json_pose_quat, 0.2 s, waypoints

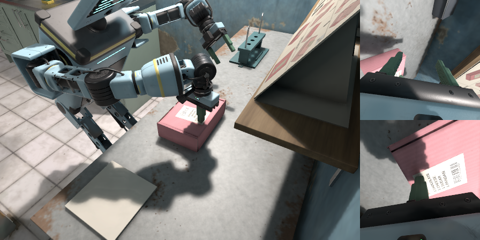R 653 -62 86, 0 0 -100, -99 15 0, 0. L 606 227 195, 74 -28 -61, 64 4 76, 80. Camera 940 -627 657, -41 61 -67, 85 53 -3
{"right": {"position": [0.653, -0.062, 0.086], "rotation": [0.001, -0.652, 0.758, 0.000], "gripper": 0.000}, "left": {"position": [0.606, 0.227, 0.195], "rotation": [0.394, 0.662, 0.605, 0.200], "gripper": 0.080}}

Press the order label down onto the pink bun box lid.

{"right": {"position": [0.648, -0.070, 0.120], "rotation": [0.027, -0.639, 0.769, 0.006], "gripper": 0.040}, "left": {"position": [0.606, 0.228, 0.195]}}
